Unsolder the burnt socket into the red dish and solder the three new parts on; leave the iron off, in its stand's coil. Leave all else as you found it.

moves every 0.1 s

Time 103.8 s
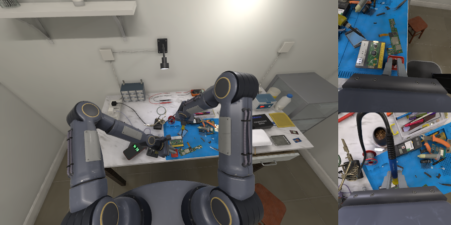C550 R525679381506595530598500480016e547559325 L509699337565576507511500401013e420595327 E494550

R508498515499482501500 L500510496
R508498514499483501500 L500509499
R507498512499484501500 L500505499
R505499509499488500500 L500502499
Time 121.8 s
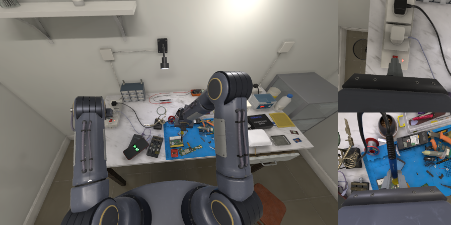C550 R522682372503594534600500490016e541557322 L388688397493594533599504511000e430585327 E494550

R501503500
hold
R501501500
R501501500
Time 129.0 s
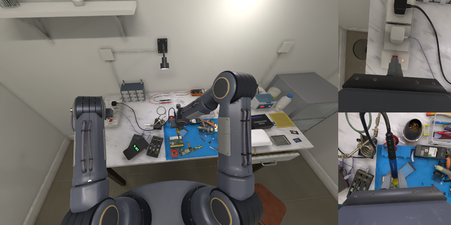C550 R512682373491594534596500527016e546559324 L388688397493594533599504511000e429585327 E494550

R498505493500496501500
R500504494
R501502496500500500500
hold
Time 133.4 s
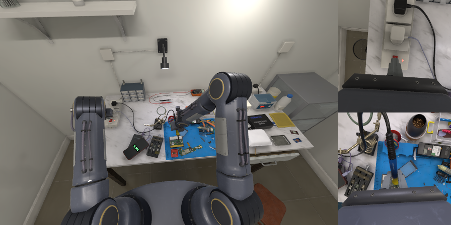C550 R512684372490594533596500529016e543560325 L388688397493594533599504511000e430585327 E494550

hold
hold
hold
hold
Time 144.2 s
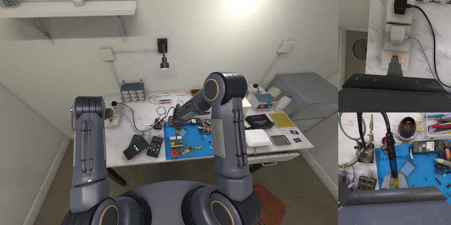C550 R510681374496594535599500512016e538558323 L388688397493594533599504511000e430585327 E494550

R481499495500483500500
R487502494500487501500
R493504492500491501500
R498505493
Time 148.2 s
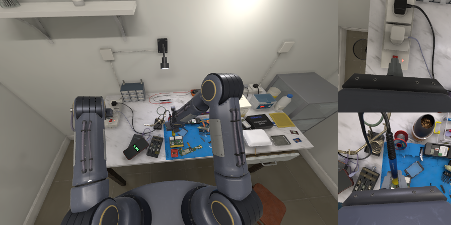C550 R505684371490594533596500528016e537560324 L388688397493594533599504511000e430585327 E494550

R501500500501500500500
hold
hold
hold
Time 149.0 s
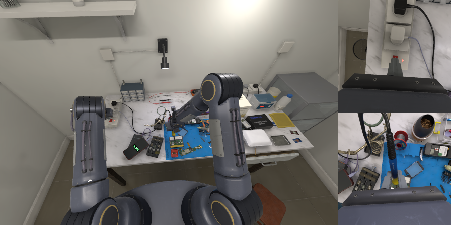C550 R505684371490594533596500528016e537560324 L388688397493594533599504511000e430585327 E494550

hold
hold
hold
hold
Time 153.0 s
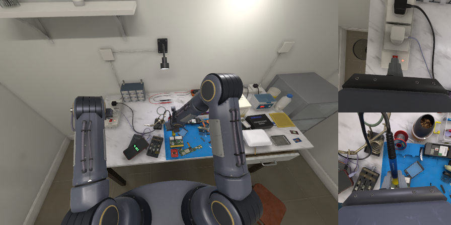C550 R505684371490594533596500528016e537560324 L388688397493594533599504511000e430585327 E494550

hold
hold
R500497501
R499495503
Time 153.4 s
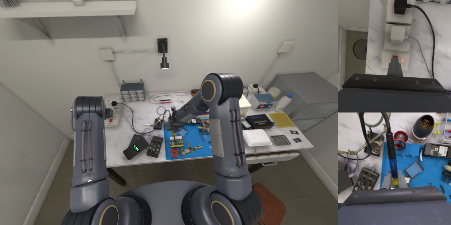C550 R505684371490594534596500528016e537560324 L388688397493594533599504511000e430585327 E494550

R495492504
R492492503
R486494498
R483497493
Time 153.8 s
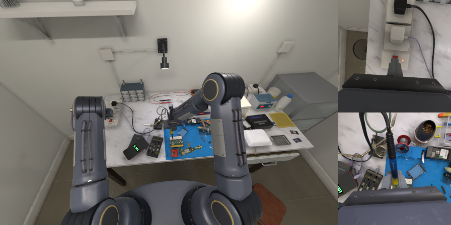C550 R501681372490594534596500528016e538560324 L388688397493594533599504511000e429585327 E494550

R487501490
R495505490
R500505493
R501504495
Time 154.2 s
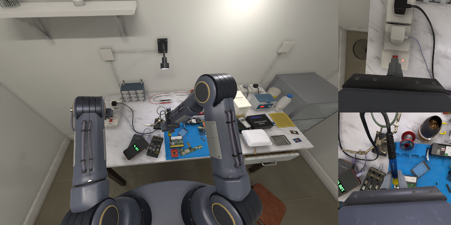C550 R499683369490594534596500528016e532559323 L388688397493594533599504511000e430585327 E494550

R501502497500499500500
R501500498
hold
hold
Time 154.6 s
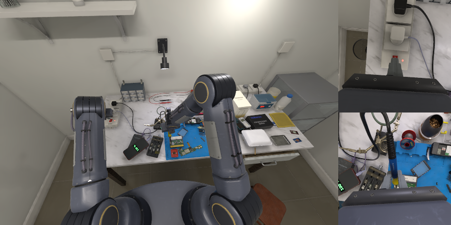C550 R499684368490594534596500529016e531559323 L388688397493594533599504511000e430585327 E494550

hold
R501500499
hold
R501501500
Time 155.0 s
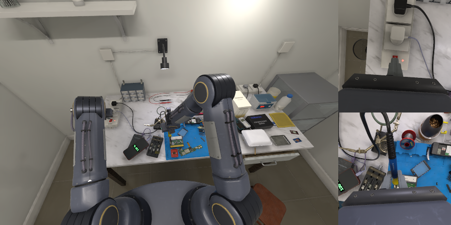C550 R499684368490594534596500529016e531559323 L388688397493594533599504511000e430585327 E494550

R501501500
R501501500
R501501499
R500501499
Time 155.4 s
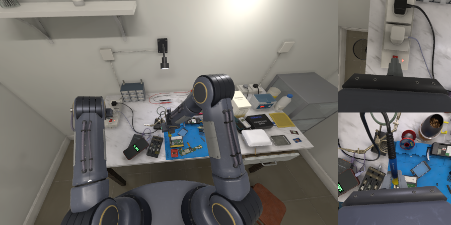C550 R499684369490594534596500529016e531560323 L388688397493594533599504511000e430585327 E494550

R500501499
R501499499
R501499499
hold
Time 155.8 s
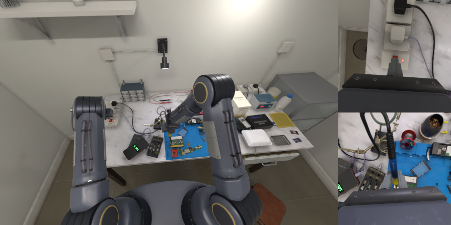C550 R499684369490594534596500529016e531560323 L388688397493594533599504511000e430585327 E494550

hold
hold
hold
hold
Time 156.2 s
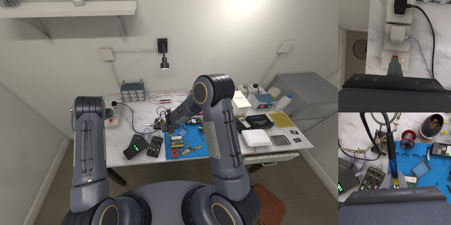C550 R499684369490594534596500529016e531560323 L388688397493594533599504511000e430585327 E494550

R500500499
hold
hold
hold
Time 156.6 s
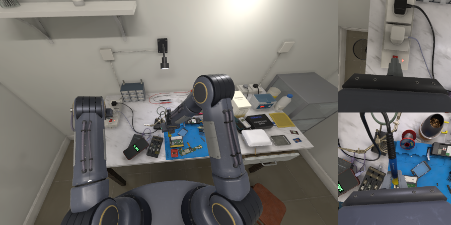C550 R499684369490594534596500529016e531560323 L388688397493594533599504511000e430585327 E494550

hold
hold
hold
hold
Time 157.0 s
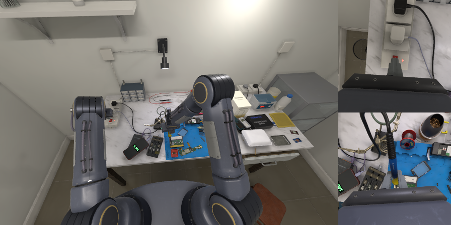C550 R499684369490594534596500529016e531560323 L388688397493594533599504511000e430585327 E494550

hold
hold
hold
hold
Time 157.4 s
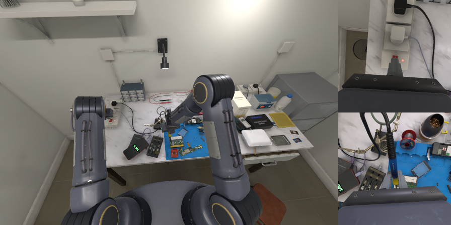C550 R499684369490594534596500529016e531560323 L388688397493594533599504511000e430585327 E494550

hold
hold
hold
hold
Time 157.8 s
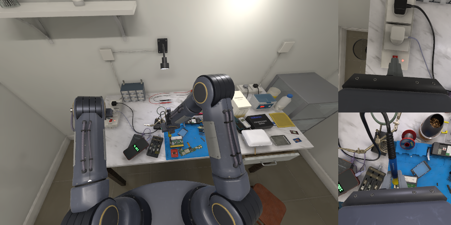C550 R499684369490594534596500529016e531560323 L388688397493594533599504511000e430585327 E494550

hold
hold
hold
hold
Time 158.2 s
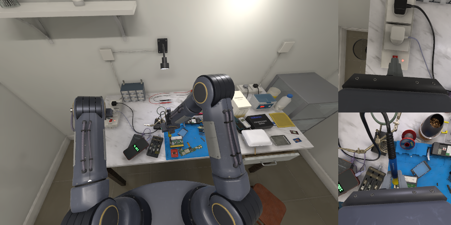C550 R499684369490594534596500529016e531560323 L388688397493594533599504511000e430585327 E494550

hold
hold
hold
hold
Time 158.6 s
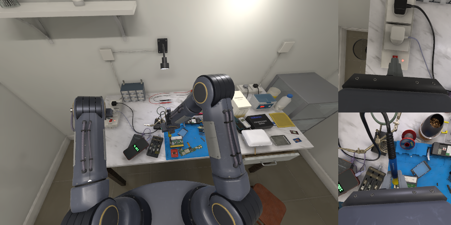C550 R499684369490594534596500529016e531560323 L388688397493594533599504511000e430585327 E494550

hold
hold
hold
hold
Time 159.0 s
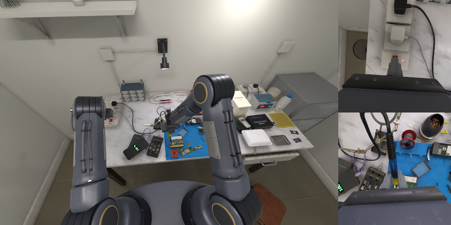C550 R499684369490594534596500529016e531560323 L388688397493594533599504511000e430585327 E494550

hold
hold
hold
hold
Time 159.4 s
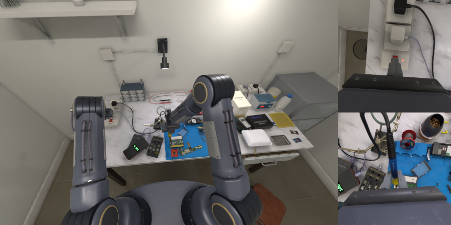C550 R499684369490594534596500529016e531560323 L388688397493594533599504511000e430585327 E494550

hold
hold
hold
hold
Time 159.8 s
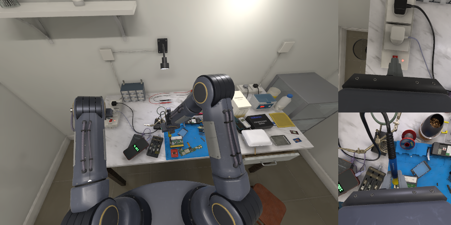C550 R499684369490594534596500529016e531560323 L388688397493594533599504511000e430585327 E494550

hold
hold
hold
hold
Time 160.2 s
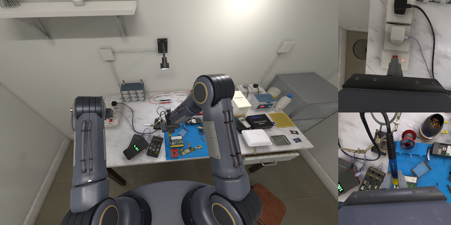C550 R499684369490594534596500529016e531560323 L388688397493594533599504511000e430585327 E494550

hold
hold
hold
hold
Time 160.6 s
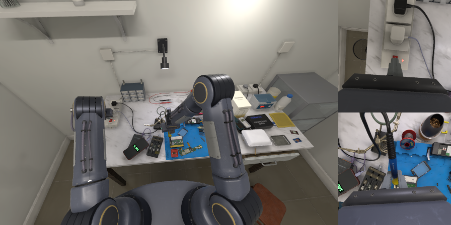C550 R499684369490594534596500529016e531560323 L388688397493594533599504511000e430585327 E494550

hold
hold
hold
hold
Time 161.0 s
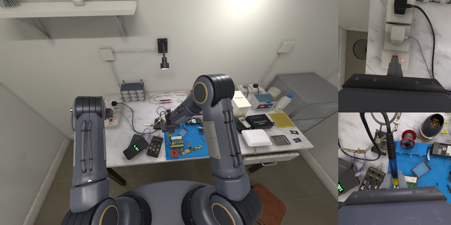C550 R499684369490594534596500529016e531560323 L388688397493594533599504511000e430585327 E494550

hold
hold
hold
hold
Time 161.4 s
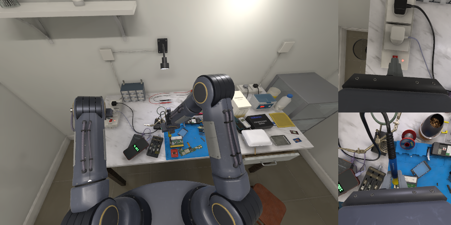C550 R499684369490594534596500529016e531560323 L388688397493594533599504511000e430585327 E494550

hold
hold
hold
hold
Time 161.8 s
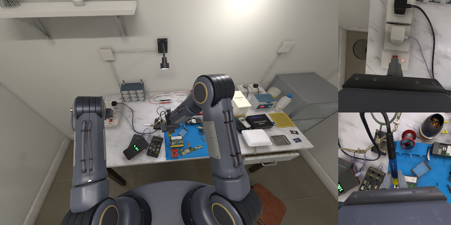C550 R499684369490594534596500529016e531560323 L388688397493594533599504511000e430585327 E494550

hold
hold
hold
hold
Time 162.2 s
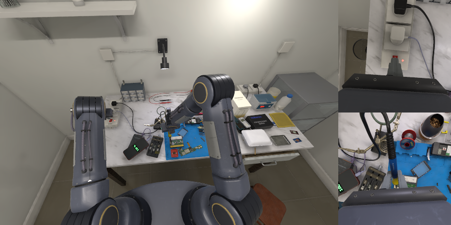C550 R499684369490594534596500529016e531560323 L388688397493594533599504511000e430585327 E494550

hold
hold
hold
hold
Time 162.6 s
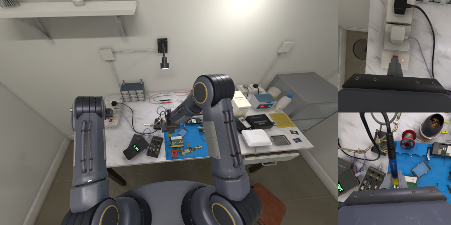C550 R499684369490594534596500529016e531560323 L388688397493594533599504511000e430585327 E494550

hold
hold
hold
hold
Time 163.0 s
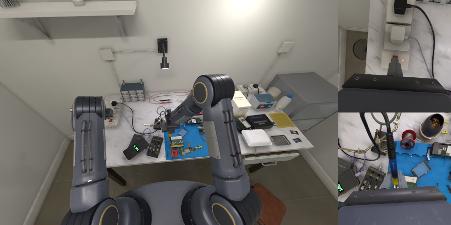C550 R499684369490594534596500529016e531560323 L388688397493594533599504511000e430585327 E494550

hold
hold
hold
hold
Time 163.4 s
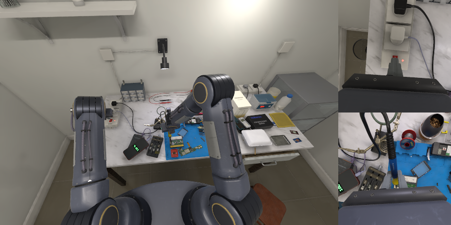C550 R499684369490594534596500529016e531560323 L388688397493594533599504511000e430585327 E494550

hold
hold
hold
hold
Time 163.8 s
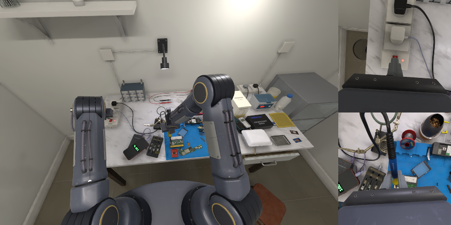C550 R499684369490594534596500529016e531560323 L388688397493594533599504511000e430585327 E494550

hold
hold
hold
hold
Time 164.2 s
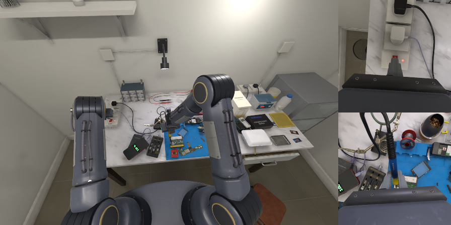C550 R499684369490594534596500529016e531560323 L388688397493594533599504511000e430585327 E494550

hold
hold
hold
hold
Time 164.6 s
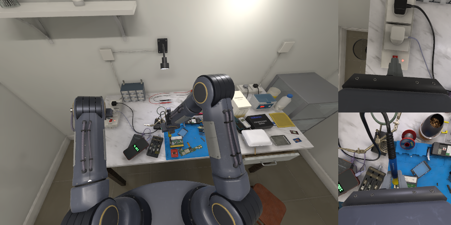C550 R499684369490594534596500529016e531560323 L388688397493594533599504511000e430585327 E494550

hold
hold
hold
hold
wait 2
